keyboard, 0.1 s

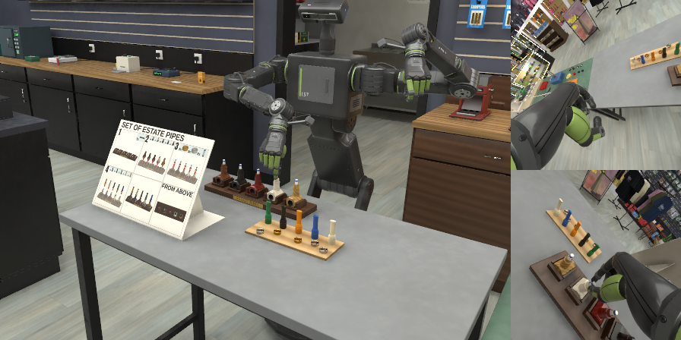R 73 531 1451, -1 100 -5, -28 -5 -96, 0, tips 15 36 125, 16 58 126, 6 44 68, -10 41 61, -22 40 55. L 480 290 1460, 0 100 0, 14 0 99, 9, tips 17 -30 107, 18 -64 108, 7 -44 74, -10 -40 66, -22 -39 60. Base. Camera 642, 0 34 94, 100 -1 0

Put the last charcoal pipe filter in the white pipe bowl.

R> z8 thumb 0 -1 0 index 0 1 0 middle 0 0 1 ring 0 0 2 little 0 0 1
